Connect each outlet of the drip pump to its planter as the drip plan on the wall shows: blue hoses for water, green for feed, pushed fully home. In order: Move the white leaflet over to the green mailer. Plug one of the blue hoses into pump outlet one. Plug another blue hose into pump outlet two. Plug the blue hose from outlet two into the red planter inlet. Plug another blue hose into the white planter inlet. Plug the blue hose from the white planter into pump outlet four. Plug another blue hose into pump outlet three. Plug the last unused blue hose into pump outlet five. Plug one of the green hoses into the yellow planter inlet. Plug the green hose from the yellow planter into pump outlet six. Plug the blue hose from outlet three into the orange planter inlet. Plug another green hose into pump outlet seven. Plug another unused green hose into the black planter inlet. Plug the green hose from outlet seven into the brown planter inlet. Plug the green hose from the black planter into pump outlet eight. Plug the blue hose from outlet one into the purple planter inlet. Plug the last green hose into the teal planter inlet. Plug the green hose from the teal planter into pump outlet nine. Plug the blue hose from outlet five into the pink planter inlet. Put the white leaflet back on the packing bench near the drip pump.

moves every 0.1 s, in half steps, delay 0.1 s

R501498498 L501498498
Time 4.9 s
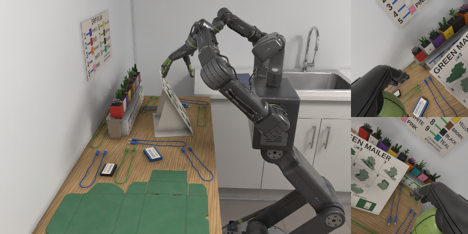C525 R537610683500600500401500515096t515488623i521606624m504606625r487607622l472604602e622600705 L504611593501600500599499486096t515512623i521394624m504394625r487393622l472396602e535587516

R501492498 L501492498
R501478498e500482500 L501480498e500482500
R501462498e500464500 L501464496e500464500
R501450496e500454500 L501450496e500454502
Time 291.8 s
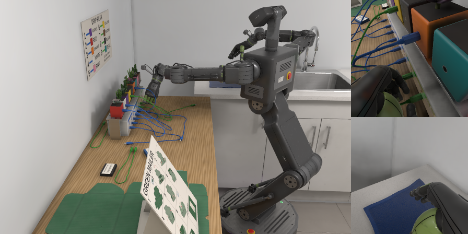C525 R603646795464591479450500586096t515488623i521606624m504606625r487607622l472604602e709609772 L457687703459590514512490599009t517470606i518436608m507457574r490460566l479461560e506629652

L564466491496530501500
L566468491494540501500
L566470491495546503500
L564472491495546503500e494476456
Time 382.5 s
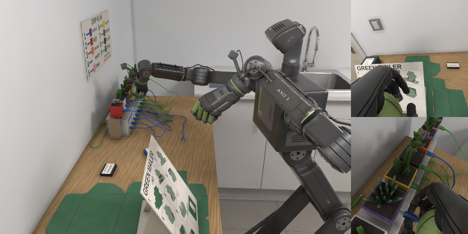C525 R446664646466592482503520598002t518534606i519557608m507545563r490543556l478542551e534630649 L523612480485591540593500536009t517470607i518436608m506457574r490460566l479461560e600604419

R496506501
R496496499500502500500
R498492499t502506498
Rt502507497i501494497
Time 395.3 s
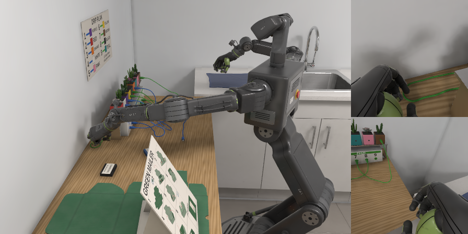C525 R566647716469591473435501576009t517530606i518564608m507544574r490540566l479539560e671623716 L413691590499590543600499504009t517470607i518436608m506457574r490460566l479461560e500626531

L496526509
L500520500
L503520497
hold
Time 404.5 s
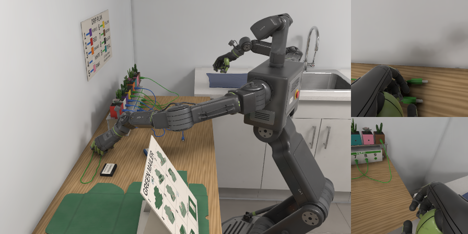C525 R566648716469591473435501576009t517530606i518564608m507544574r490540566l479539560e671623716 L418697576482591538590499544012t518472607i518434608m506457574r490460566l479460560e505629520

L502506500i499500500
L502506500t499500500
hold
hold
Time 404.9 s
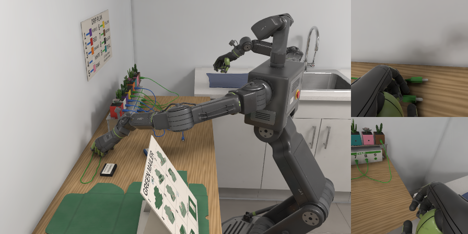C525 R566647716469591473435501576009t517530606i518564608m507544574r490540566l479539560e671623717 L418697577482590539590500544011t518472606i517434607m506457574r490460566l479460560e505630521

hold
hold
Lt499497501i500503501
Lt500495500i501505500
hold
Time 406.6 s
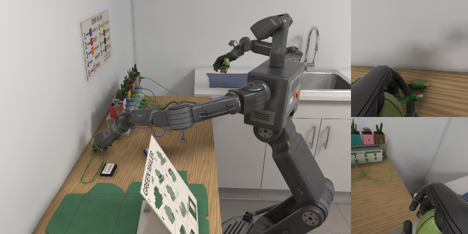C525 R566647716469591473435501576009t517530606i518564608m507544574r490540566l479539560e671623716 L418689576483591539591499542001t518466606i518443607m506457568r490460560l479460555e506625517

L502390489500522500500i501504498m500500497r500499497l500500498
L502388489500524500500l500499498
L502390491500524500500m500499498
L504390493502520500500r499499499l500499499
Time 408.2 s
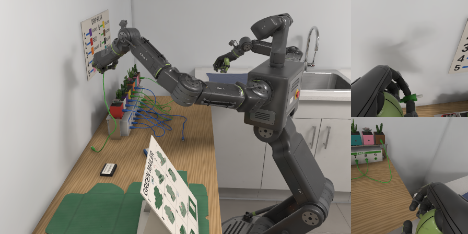C525 R566648716469591473435501576009t517530606i518564608m507544574r490540566l479539560e671623716 L432597580493583556599500513002t518466606i519442607m506455562r490457556l478458551e511599515

L586432515512504499500i501505498
L590440516513506501500t501495498i501506497
L592444516513504501500t501496498i501505497
L594444517513504501500t501495498i501506497
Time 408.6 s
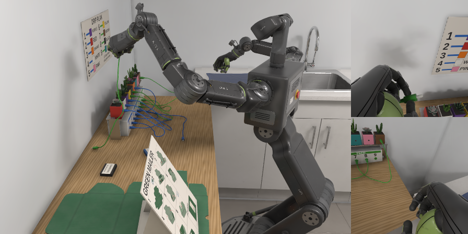C525 R566647716469591473435501576009t517530606i518564608m507544574r490540566l479539560e671623717 L450582584494577563599500510002t518466606i519443607m506455562r490457556l478458551e514598511

L597448519510506500500t501494497e515486486
L597454521508508500500t500492496i501507496e514482491
L600466522506508501500t500491496i501508496e511486493
L604476523502510500500t500490495i501509495e511488493
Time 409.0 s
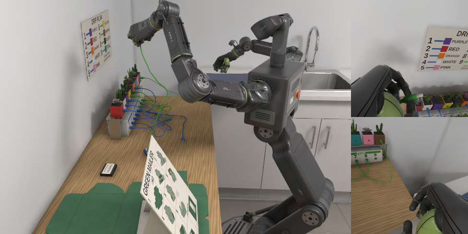C525 R566647716469591473435501576009t517530606i518564608m507544574r490540566l479539560e671623717 L471572588495572569600500507002t519466606i519443607m506455562r490457556l478458551e517595509

L606488525498512499500
L605498527496512499500t501489495i502510495
L605504527496512499500
L605506527494514499500
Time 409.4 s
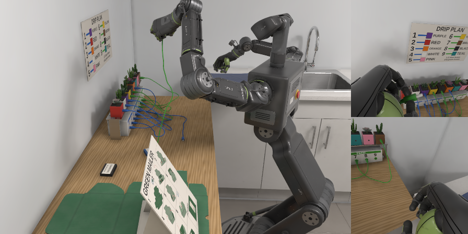C525 R566647716469591473435501576009t517530606i518564608m507544574r490540566l479539560e671623717 L494571594501573568600500499001t518465606i519443607m506455562r490457556l478458551e519592509

L605506527494514499500
L603506527494512499500e509468512
L570504517496508499500
hold
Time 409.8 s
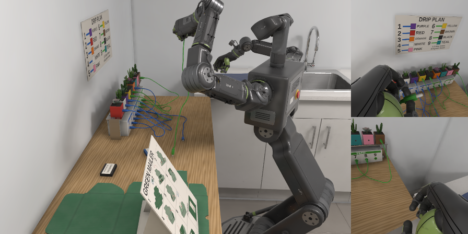C525 R566647716469591473435501576009t517530606i518564608m507544574r490540566l479539560e671623717 L516572600506576564600500490001t518465606i519443607m506455562r490457556l478458551e520586511

L501500498t501491495i502509495
Lt500494497i501506497l500500499
L500498498500502500500t500496498i500505498
hold
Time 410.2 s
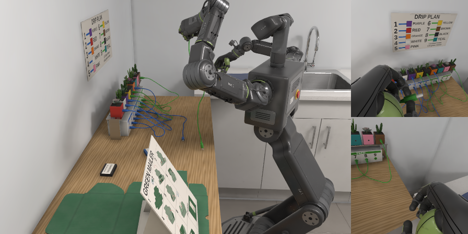C525 R566647716469591473435501576009t517530606i518564608m507544574r490540566l479539560e671623717 L517573600507576564599499490002t518466606i519443607m506455562r490457556l478458551e520586511

hold
hold
hold
hold
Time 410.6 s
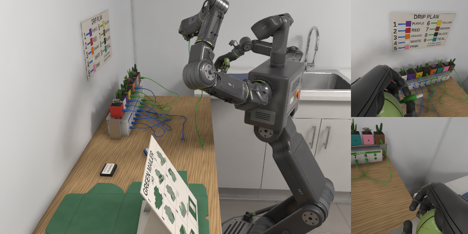C525 R566648716469591473435501576009t517530606i518564608m507544574r490540566l479539560e671623717 L517572600508577564599499489002t518466606i518443608m506455562r490457556l478458550e520586511

hold
hold
hold
hold
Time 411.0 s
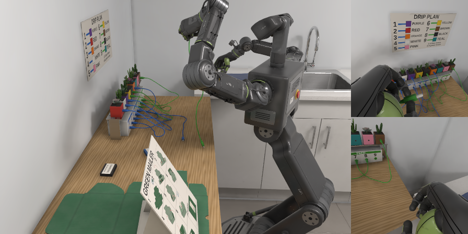C525 R566647716469591473435501576009t517530606i518564608m507544574r490540566l479539560e671623717 L517572600508577564599499489002t518466606i518443608m506455562r490457556l478458550e520586511

hold
L486522518490500502500
L470544540482500502500
L465554551478500503500
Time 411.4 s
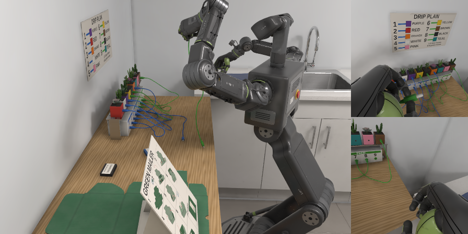C525 R566647716469591473435501576009t517530606i518564608m507544574r490540566l479539560e671623717 L515576602507580560599500489002t518466606i518443608m506455562r490457556l478458550e518585514

L468550546478500503500
L482532527486498501500
L495510505
hold
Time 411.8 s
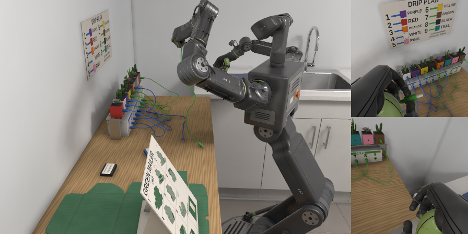C525 R566648717469591472435501576009t517530606i518564608m507544574r490540566l479539560e671623717 L509585611506587550599499489002t518466606i518443608m506455562r490457556l478458550e516584520

hold
hold
hold
L500498498
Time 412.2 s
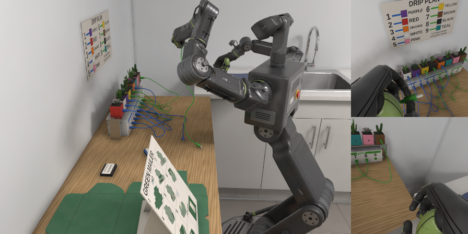C525 R566647716469591473435501576009t517530606i518564608m507544574r490540566l479539560e671623717 L509585610506586550599500490002t518466606i518443608m506455562r490457556l478458550e516584520

hold
hold
L501498496
hold
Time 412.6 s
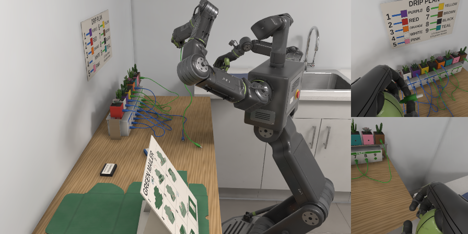C525 R566648716469591473435501576009t517530606i518564608m507544574r490540566l479539560e671623717 L509585610506586550599500490002t518466606i518443608m506455562r490457556l478458550e516584520

hold
hold
B501499499
B504493497
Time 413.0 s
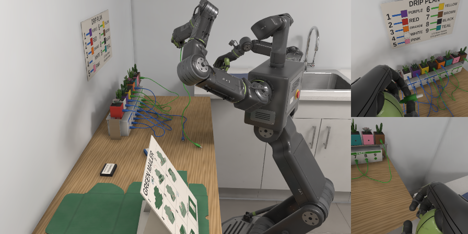C525 R566648716469591473435501576009t517530606i518564608m507544574r490540566l479539560e671623717 L509585610506586550599500490002t518466606i518443608m506455562r490457556l478458550e516584520

B509483492
B515472487
B520463482
B524455479
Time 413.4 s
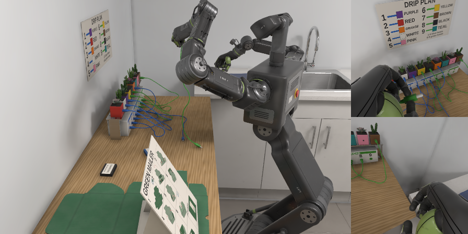C525 R570647726468591474437500578009t517530606i518564608m507544574r490540566l479539560e677623727 L511585621507586550599500487002t518466606i518443608m506455562r490457556l478458550e514584536

B527449476
B530445474
B530443472
B530444473
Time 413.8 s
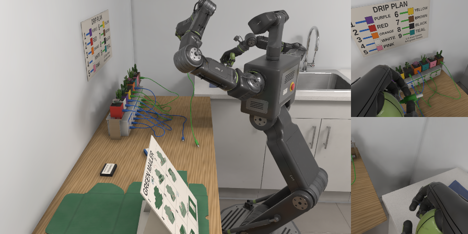C525 R583648756466591476443501582009t517530606i518564608m507544574r490540566l479539560e689623748 L515585656511586549598500479002t518466606i518443608m506455562r490457556l478458550e513584570

B529446474
B526450476
B523457479
B519465483
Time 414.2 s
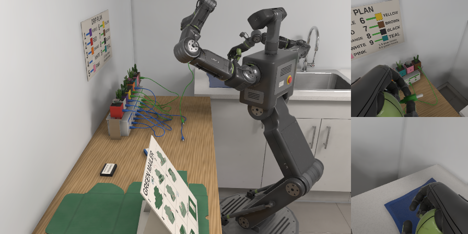C525 R598648785465591478450501587009t517530606i518564608m507544574r490540566l479539560e703623767 L524585690514587548596499472002t518466606i518443608m506455562r490457556l478458550e514584602

B514474488
B508485493
hold
hold
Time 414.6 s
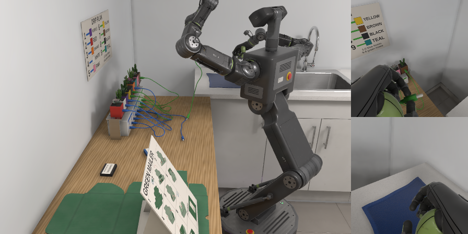C525 R606648796464591479453501588009t517530606i518564608m507544574r490540566l479539560e708623773 L528585704516587547595500469002t518466606i518443608m506455562r490457556l478458550e515585612

hold
hold
hold
hold
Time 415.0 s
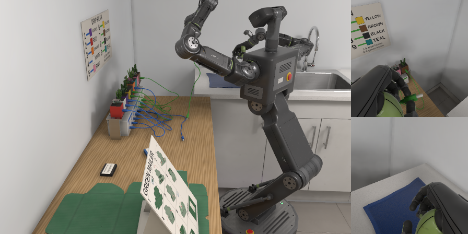C525 R605647794464591480453501588009t517530606i518564608m507544574r490540566l479539560e708623773 L527585702516586548595500469002t518466606i518443608m506455562r490457556l478458550e515584613

hold
hold
hold
hold
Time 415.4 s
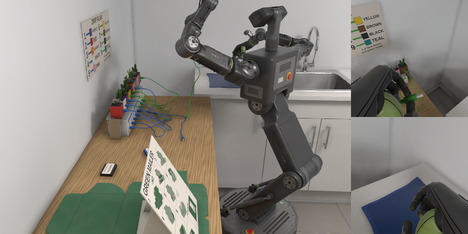C525 R605648795464591480453501588009t517530606i518564608m507544574r490540566l479539560e708623773 L527585703516586548595500469002t518466606i518443608m506455562r490457556l478458550e515584613

hold
hold
hold
hold
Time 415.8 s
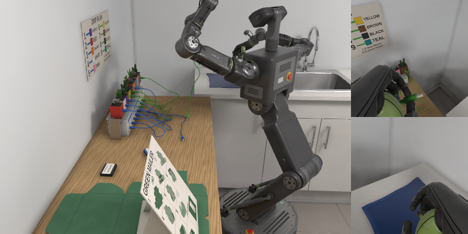C525 R605648795464591480453501588009t517530606i518564608m507544574r490540566l479539560e708623773 L527585703516586548595500469002t518466606i518443608m506455562r490457556l478458550e515584613

hold
hold
hold
hold
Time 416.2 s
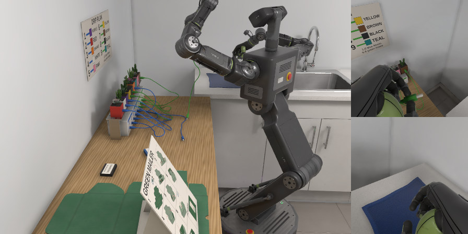C525 R605648795464591480453501588009t517530606i518564608m507544574r490540566l479539560e708623773 L527585703516586548595500469002t518466606i518443608m506455562r490457556l478458550e515584613

hold
hold
hold
hold
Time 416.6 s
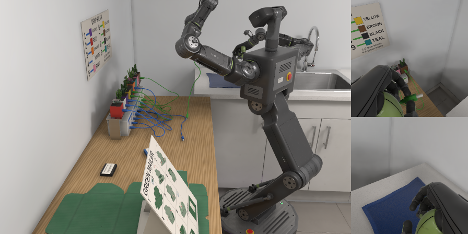C525 R605648795464591480453501588009t517530606i518564608m507544574r490540566l479539560e708623773 L527585703516586548595500469002t518466606i518443608m506455562r490457556l478458550e515584613

hold
hold
hold
hold
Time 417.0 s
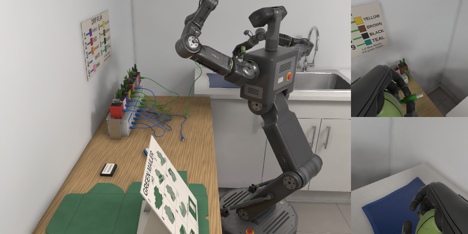C525 R605648795464591480453501588009t517530606i518564608m507544574r490540566l479539560e708623773 L527585703516586548595500469002t518466606i518443608m506455562r490457556l478458550e515584613

hold
hold
hold
hold
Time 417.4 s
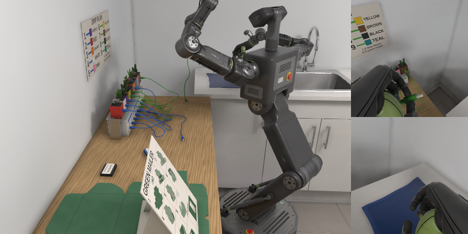C525 R605648795464591480453501588009t517530606i518564608m507544574r490540566l479539560e708623773 L527585703516586548595500469002t518466606i518443608m506455562r490457556l478458550e515584613

hold
hold
hold
hold
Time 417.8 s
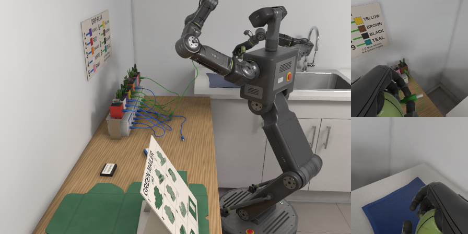C525 R605648795464591480453501588009t517530606i518564608m507544574r490540566l479539560e708623773 L527585703516586548595500469002t518466606i518443608m506455562r490457556l478458550e515584613

hold
hold
hold
Lt500496499i501506497
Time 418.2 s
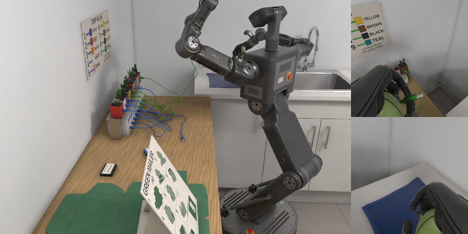C525 R605648795464591480453501588009t517530606i518564608m507544574r490540566l479539560e708623773 L527585703516586548595500469002t518466606i518443608m506455562r490457556l478458550e515584613

hold
hold
hold
hold
